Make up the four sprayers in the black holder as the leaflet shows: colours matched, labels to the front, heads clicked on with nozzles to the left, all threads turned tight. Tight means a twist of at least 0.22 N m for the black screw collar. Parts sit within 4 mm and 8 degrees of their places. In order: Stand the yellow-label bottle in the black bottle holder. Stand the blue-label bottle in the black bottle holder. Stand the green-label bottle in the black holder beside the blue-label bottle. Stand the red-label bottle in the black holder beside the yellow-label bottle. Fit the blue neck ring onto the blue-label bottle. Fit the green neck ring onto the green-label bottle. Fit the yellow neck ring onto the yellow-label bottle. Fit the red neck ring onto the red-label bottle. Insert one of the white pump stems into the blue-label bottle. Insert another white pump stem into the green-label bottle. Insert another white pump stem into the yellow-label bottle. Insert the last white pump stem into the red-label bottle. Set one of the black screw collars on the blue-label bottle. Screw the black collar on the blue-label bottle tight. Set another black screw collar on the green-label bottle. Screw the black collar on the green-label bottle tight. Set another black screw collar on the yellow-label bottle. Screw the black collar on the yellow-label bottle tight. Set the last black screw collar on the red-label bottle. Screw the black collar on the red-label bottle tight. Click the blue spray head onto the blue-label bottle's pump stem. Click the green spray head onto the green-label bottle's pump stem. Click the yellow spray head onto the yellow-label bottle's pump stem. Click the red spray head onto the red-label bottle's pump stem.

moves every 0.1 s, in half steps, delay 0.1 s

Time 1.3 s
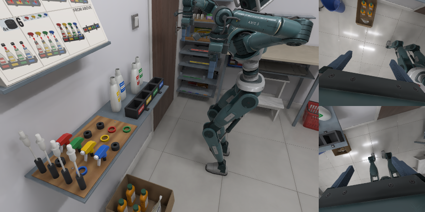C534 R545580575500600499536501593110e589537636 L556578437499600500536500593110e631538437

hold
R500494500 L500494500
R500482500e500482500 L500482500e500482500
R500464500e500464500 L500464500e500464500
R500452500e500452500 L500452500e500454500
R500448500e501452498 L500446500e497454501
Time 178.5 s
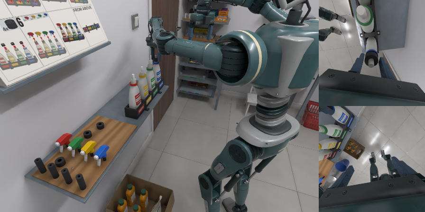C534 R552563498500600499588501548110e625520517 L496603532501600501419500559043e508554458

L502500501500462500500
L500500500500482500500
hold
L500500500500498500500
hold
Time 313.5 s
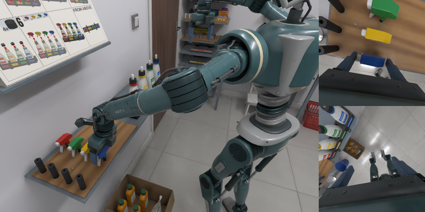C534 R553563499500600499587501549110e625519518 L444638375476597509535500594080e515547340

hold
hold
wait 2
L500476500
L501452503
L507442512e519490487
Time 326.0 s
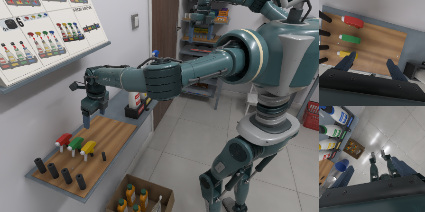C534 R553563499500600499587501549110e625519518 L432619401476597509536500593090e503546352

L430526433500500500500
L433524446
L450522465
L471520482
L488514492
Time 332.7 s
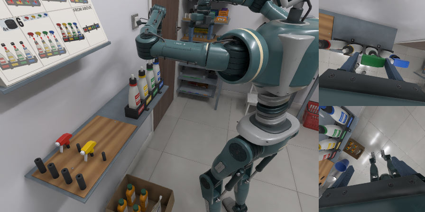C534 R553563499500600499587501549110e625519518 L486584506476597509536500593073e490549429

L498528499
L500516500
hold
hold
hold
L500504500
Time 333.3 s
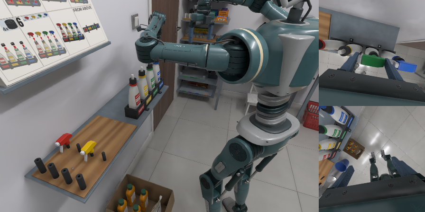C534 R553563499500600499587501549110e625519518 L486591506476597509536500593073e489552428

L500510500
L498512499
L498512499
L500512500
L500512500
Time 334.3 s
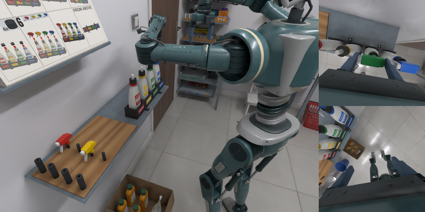C534 R553563499500600499587501549110e625519518 L486593506475596511536499593073e489554428

L498502499498500499500
hold
L500502500
hold
hold
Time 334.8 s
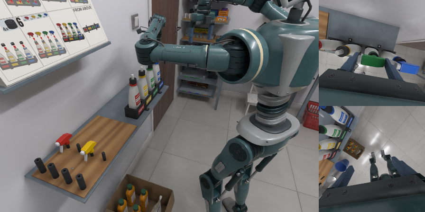C534 R553563499500600499587501549110e625519518 L485593506476596510536499593073e489554428

hold
L501498498
L501496498
L498494499
L498494499497498501500
hold
L501498498497500501500
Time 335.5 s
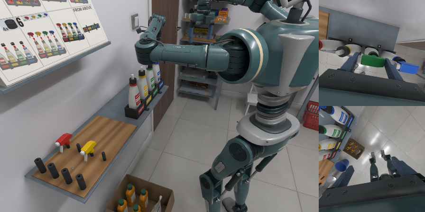C534 R553563499500600499587501549110e625519518 L485592506476597510535499594073e489554428

hold
hold
hold
L500502500
L498506499
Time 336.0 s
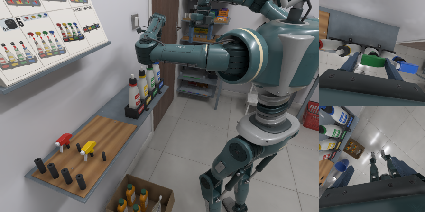C534 R553563499500600499587501549110e625519518 L486592506476597510535499594073e489554428

hold
L499502497
hold
hold
L501500498497500501512
hold
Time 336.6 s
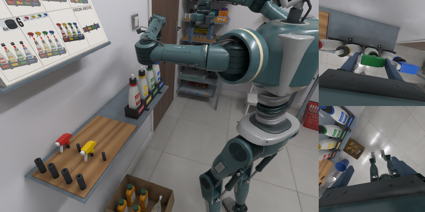C534 R553563499500600499587501549110e625519518 L485593506476597510535499594073e489554428

hold
L500500500500500500500
hold
L500500500
hold
hold
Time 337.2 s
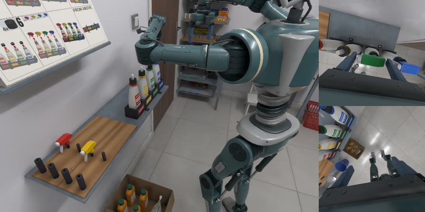C534 R553563499500600499587501549110e625519518 L485593506476597509535500594085e489554428

L500476500
L500454500500500500505
L498448495
L493458486
L481470460
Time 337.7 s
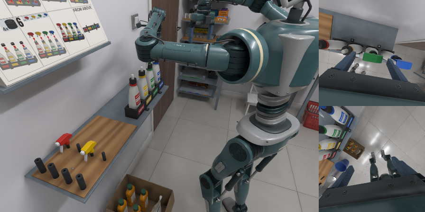C534 R553563499500600499587501549110e625519518 L485585505476597509535500593090e489551428

L470480433
L459490410
L455498399e484498399
L452506395
L453512394499500497500
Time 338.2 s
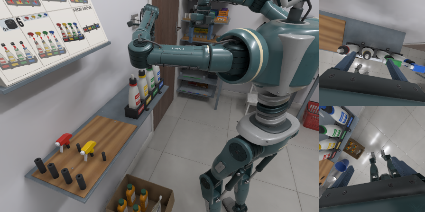C534 R552563499500600499587501549110e625519518 L476581485475596510536500593090e485550411

L453518394
L454520396
L454522396
L454526396
L454530396
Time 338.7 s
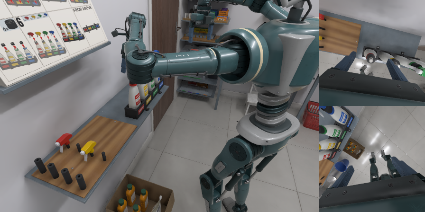C534 R553563499500600499587501549110e625519518 L463586458476597510536499593090e487551383

L456534397
L458536398498500499500
L459538401
L459542401e539494437
L459544401
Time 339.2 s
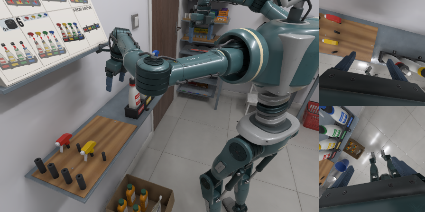C534 R553563499500600499587501549110e625519518 L451595431476597509536500593090e496548361

L459546401501500498500
L461548401
L461550404
L461552404
L461552404
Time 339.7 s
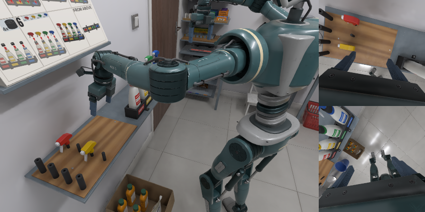C534 R553563499500600499587501549110e625519518 L440607406476597509536500593090e506546349

L462554407
L464560412500500500500
L469562421
L477556445e494516504
L487544472
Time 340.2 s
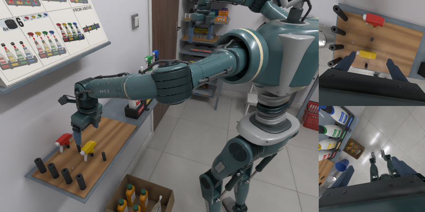C534 R552563499500600499587501549110e625519518 L430624382476597509535500594090e508546346

L495526491
hold
hold
L500500500
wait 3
L502522501
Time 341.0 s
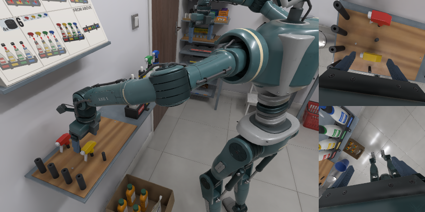C534 R553563499500600499587501549110e625519518 L429627381475596509535500594090e507547347

L502544501
L502552501
L500544500501500498500
L501526498
hold
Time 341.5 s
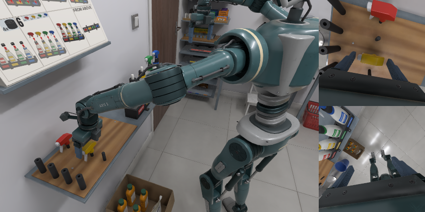C534 R552563499500600499587501549110e625519518 L429637381476597509535500594090e504549350

hold
L500500500500500500472
L500500500
hold
hold
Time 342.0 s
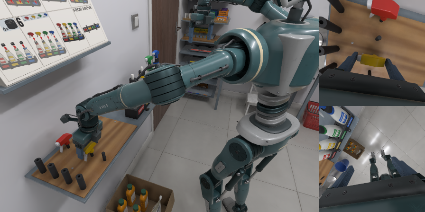C534 R553563499500600499587501549110e625519518 L430638381476597510535499594076e504549350

hold
hold
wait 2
L500476500
L501452503
L506436512
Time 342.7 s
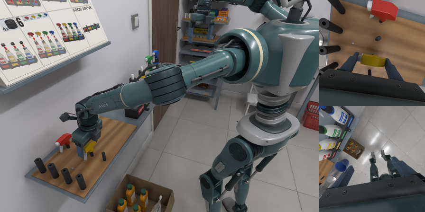C534 R552563499500600499587500549110e625519518 L430633381476597510535499594074e505548349

L511434528
L522434552
L532434573497500501500
L537436584
L538440589e492504507
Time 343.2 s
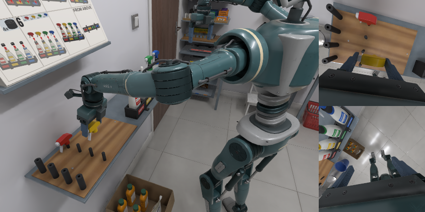C534 R553563499500600499587500549110e625519518 L435617393476597509535501594074e508545346

L538444591
L540444592
L540444592500500500500
L540446592
L539448594
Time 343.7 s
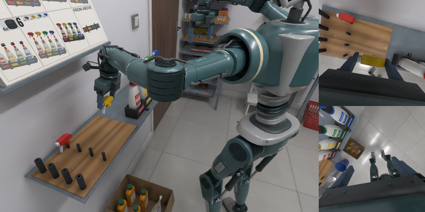C534 R553563499500600499587500549110e625519518 L446602417476597508535501594074e504546350

L539450594500500500500
L541450595
L541450595
L543452596
L542456598499500502500
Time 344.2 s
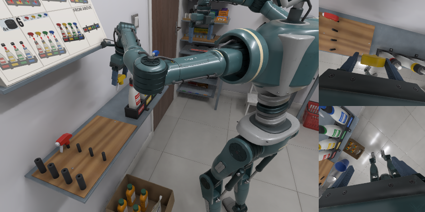C534 R553563499500600499587500549110e625519518 L459588444476597508535501594074e492550368

L542460598
L544464598e468500595
L544470598502500501500e476496597
L545476601e481496600
L542492593e488500594
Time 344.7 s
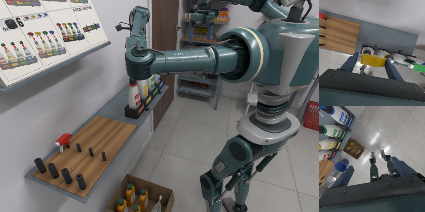C534 R553563499500600499587500549110e625519518 L469580467476597508535501594074e486550389

L538504582e495500580
L525516554
L513522528
L503518508
L501508503
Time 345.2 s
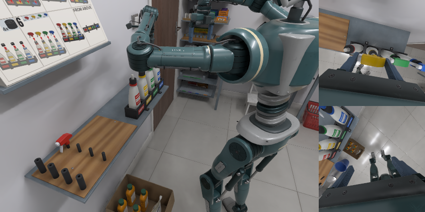C534 R553563499500600499587501549110e625519518 L477583482476597508535501594074e485551406

hold
hold
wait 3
L499516497
L500532496500502500500
L500538496
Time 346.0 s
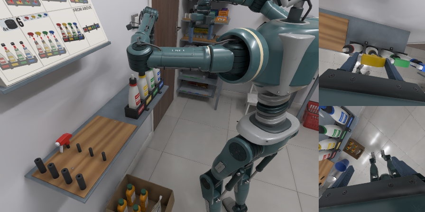C534 R553563499500600499587501549110e625519518 L477584482476597509535501594074e485552405

L500530500
L500516500
hold
hold
L500500500
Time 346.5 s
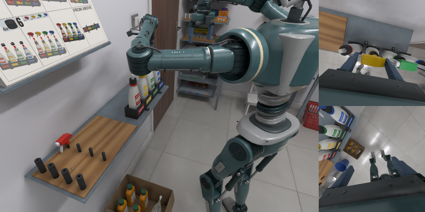C534 R553563499500600499587501549110e625519518 L477590482476597509536501593074e485554404

L500504500
L500508500500498500500
L500512500
L500512500
L500512500
L500512500
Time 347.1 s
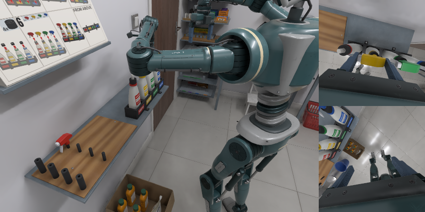C534 R553563499500600499587501549110e625519518 L477592482476597508535501594074e485554404

L500514500
L500518500
L498522499
L500526500
L500530500
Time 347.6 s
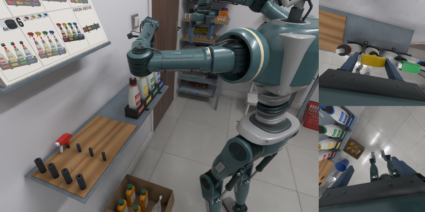C534 R553563499500600499587501549110e625519518 L477593482475596510535500594074e485555403

L497502501498500499500
L496500498
L496500498
hold
hold
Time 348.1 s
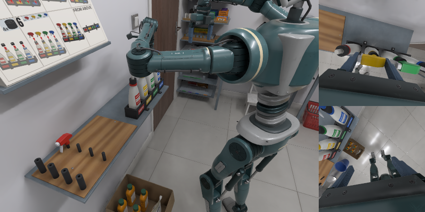C534 R552564499500600499587501549110e625519518 L477593482476597510535499594073e485555403

hold
L500496496496500500500
L500492496
hold
L499496497495500502500
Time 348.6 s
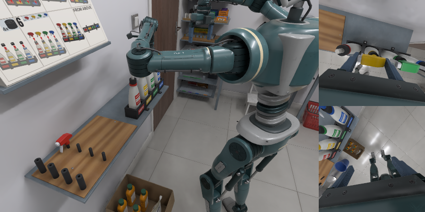C534 R553563499500600499587501549110e625519518 L477593482477597511535498594073e485555403

hold
hold
hold
L500502496
L498506495
hold
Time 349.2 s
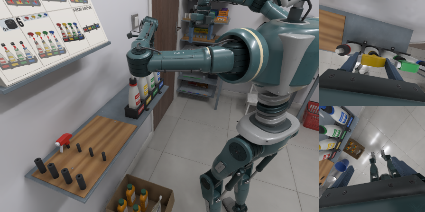C534 R553563499500600499587501549110e625519518 L477593482477597510536499593073e485555403

hold
hold
L499502497495500502512
hold
L499500497
hold
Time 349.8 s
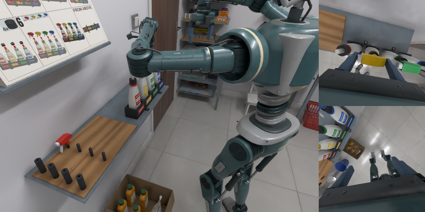C534 R553563499500600499587501549110e625519518 L477594482476597509535500594084e485555403

hold
hold
hold
L500478500
L500456500500500500505
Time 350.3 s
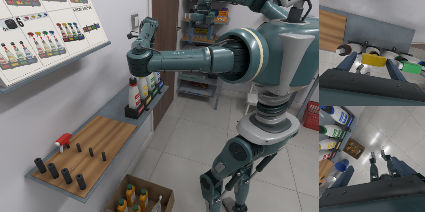C534 R553563499500600499587501549110e625519518 L477593482476597508536501593085e485555404

L499450497
L496458489
L485468466
L475474441
L466486417
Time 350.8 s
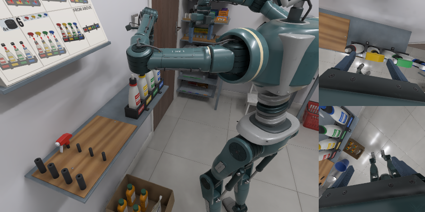C534 R553563499500600499587501549110e625519518 L475583479476597508536501593090e485552403

L461498404
L457514400
L458524402
L460538408
L461548410499500497500
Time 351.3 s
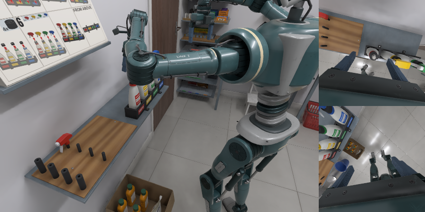C534 R553563499500600499587501549110e625519518 L465583455475597509536501593090e488551379

L459556414
L458558416
L456562419
L455564423
L453564427e523496465
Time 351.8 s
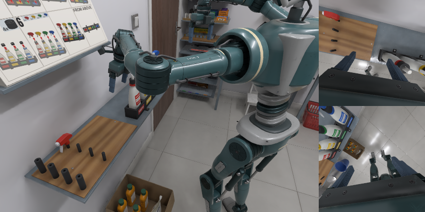C534 R553563499500600499587501549110e625519518 L454597433476597508536501593090e497547359

L450564428
L445564429502500501500
L440564430
L436556434500500500500
L430552438
